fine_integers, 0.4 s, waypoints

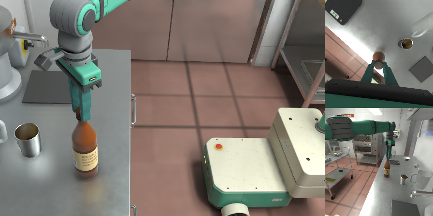R 681 478 251, 1 0 -100, 59 -81 0, 30. Camera 573 1149 911, -10 -72 -69, -99 6 8
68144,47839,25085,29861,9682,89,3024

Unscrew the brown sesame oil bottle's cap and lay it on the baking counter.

68139,47629,26224,28785,12662,-66,69
